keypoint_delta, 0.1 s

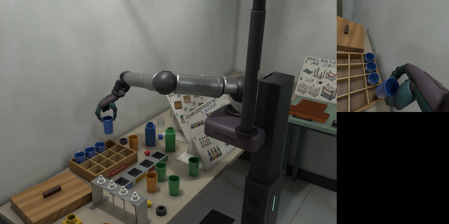R -314 811 1624, 1 100 0, -100 1 -9, 45, tips 15 16 124, 24 76 125, 6 77 125, -10 42 56, -22 41 51. Base. Camera 1026, 0 43 90, 100 0 0

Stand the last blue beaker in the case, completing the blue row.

R495526500483501498513500501t501516497i499492499m500491498r500500500l501499501 B500500500
